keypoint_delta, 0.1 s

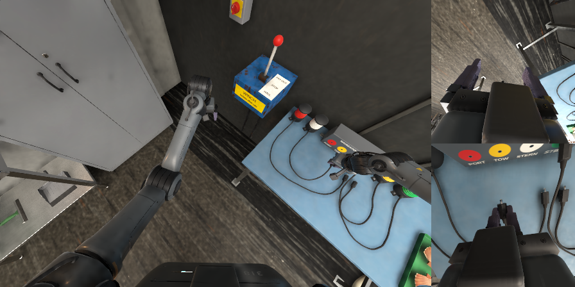R 605 737 186, 22 94 26, 75 0 -66, 18. L -54 630 394, 0 100 0, 100 0 -2, 94. Base. Camera 813, 0 93 37, 100 0 0

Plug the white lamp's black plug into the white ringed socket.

R548501498517500487489500509 L500500500 B500500500
